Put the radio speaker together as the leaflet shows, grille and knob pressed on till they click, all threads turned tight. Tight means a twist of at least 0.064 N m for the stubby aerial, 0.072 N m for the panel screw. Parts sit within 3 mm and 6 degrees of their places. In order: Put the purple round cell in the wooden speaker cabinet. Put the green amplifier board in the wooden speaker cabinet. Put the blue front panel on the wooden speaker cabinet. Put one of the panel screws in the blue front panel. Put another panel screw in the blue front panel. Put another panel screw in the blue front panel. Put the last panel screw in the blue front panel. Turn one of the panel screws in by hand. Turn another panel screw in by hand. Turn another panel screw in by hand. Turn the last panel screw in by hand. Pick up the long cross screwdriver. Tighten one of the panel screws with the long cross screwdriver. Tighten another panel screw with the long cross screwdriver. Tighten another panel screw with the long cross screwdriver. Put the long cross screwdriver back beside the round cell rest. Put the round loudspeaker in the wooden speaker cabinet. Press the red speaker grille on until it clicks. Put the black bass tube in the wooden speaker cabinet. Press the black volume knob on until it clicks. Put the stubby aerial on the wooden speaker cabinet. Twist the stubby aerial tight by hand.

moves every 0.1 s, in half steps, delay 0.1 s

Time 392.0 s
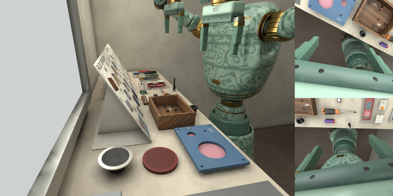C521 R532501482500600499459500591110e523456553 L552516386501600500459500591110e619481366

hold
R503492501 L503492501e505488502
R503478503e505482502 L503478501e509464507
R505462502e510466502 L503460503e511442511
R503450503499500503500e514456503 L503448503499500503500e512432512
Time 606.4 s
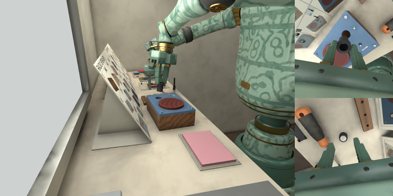C521 R508573472500600500400500500044e559506522 L512552425486598487576519562032e542477366

L499520498
L502506499
L502500499500500500500
hold
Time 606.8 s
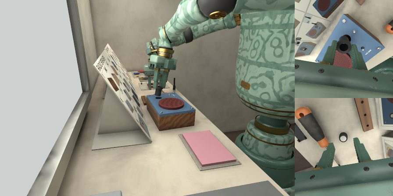C521 R508573472500600500400500500044e559506522 L511557425483598488580521556032e542481365

R502502499
R502520499 L503506501
R502538499 L503514501
R502540499 L503514501
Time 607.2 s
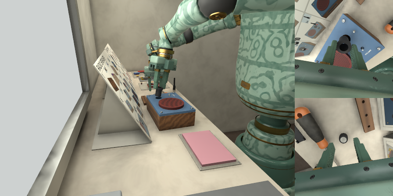C521 R508577472500600500400500500044e559508521 L512558425483598488580521556032e542482366

R502530499 L503510501
R502514499 L505504502
L506502504501500497500
L503502501507500491500
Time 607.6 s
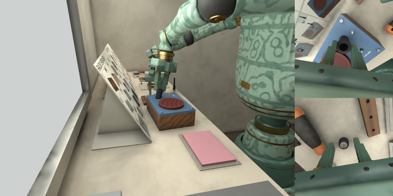C521 R508581472500600500400500500044e560510520 L512560426483598488580521556032e542483366

L497504497512500482500
L496504495517500478500
L495502493516500481500
L496502495510500487500
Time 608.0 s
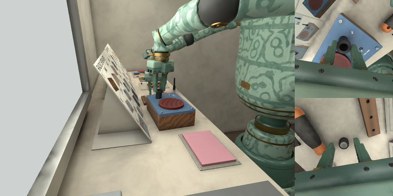C521 R508581472500600500400500500044e560510520 L511560425496600498582505557032e541486363

L499502498
hold
hold
L500510500
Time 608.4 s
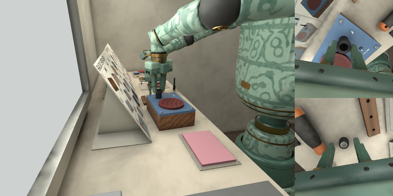C521 R508581472500600500400500500044e560510520 L511560425500600500582500557032e541487361

L500520500
L502526499
L502532499
L502536499
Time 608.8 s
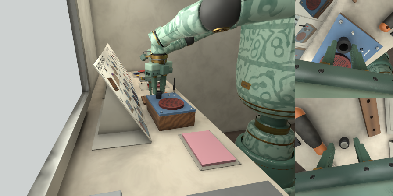C521 R508581472500600500400500500044e560510520 L511562425500600501582500557032e542488361

L502536499
L502532499
L502530499
L502528499
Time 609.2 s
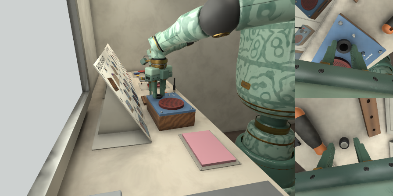C521 R508581472500600500400500500044e560510520 L511567425500600501582500557032e542492362

L502526499
hold
L502522499
L502514499
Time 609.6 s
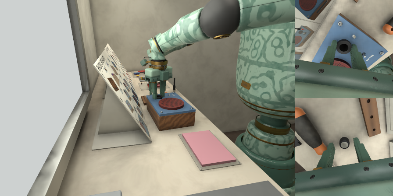C521 R508581472500600500400500500044e560510520 L511568425500600501582500557032e542492362

L502506499
L502504499
hold
hold
R500500500 L502500499
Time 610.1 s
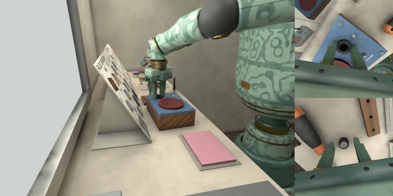C521 R508581472500600500400500500044e560510520 L511568425500600501582500557032e542492362

L502496499
hold
hold
R502498499500500500460 L502496499498498501514
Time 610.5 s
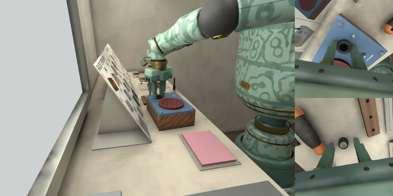C521 R508581472500600500400500500044e560510520 L511568425500600500582500557032e542492362

R502498499500500500460
R502500499500500500461 L502498499500500500500
hold
R500496500 L499496498
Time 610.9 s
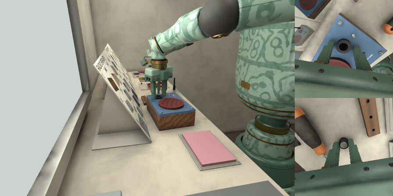C521 R508581472500600500400500500021e560510520 L511567425500600500582500557046e542492362

R501470497500504500500 L501476497500494500500
R503442492500510500500 L506456489500486500500
R511426474500516500500 L518452465500476500500
R516422455500520500500 L529460438500468500500e494450429
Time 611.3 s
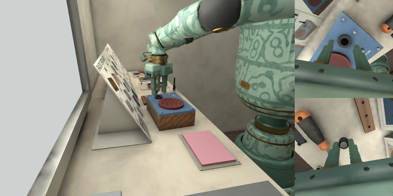C521 R509571469499600500400499507021e558505521 L513560421499600500576500565046e541486357

R519428436502522499500 L537474416499466498500
R523438425502522499500 L543482404501466497500
R528448421499520498500 L547488398501468497500
R528454417499520498500 L547490398499472498500
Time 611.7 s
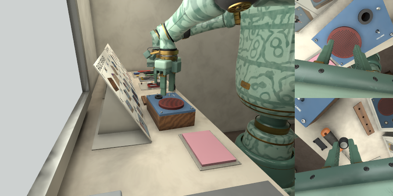C521 R513557454499600500403499523021e551498515 L521555401500600501557500582046e542477335

R529460414500522500500 L547494400499472498500
R529468414500524500500 L546498401499470498500
R527480419499528498500 L543498404500470500500
R523494434499528498500 L538498415500468500500
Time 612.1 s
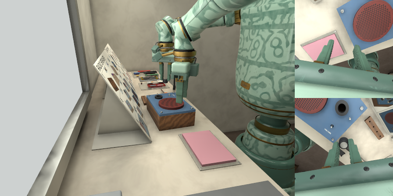C521 R519550435500600501409500541021e544493503 L530554380499600501538500593046e550474315

R514512462500520500500 L530500436499468498500
R505526487498510501500 L521500457499468498500
R502520499498504501500 L511500478499480498500
L504500494
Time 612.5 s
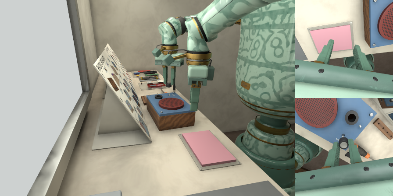C521 R521554430500600500413500550021e542494499 L534554370500600501518499598046e556472306

R500500500
hold
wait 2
R504522498
R505546496
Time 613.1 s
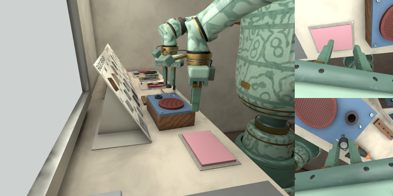C521 R521554430500600500413500550021e542495499 L534554370500600500518500598046e556472306

R504548498
R502534499
R503524501
R503532503
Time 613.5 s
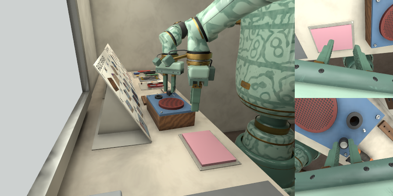C521 R521562429499600500413499550022e543500498 L535554370500600500518500598046e556472306

R502536506501500497500
R501524502
R501526502
R501530502
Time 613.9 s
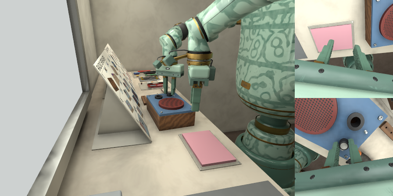C521 R521564429499600500413499550022e544501498 L535554370500600500518500598046e556472306

hold
R502528504
R502520504
R502510504
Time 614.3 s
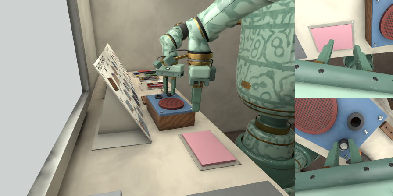C521 R521564429499600500413499550022e544501498 L535554370500600500518500598046e556472306

R502508504
hold
hold
hold
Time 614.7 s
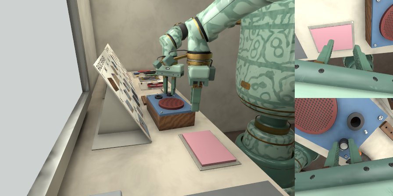C521 R521564429499600500413500550022e543501498 L535554370500600500518500598046e556472306

R501502502
R501498502
R501500502
R501504502
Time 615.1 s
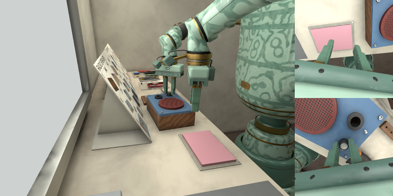C521 R521564430500600500413500550022e543501498 L534554370500600500518500598046e556472306

hold
hold
hold
R501504502500500500516
hold
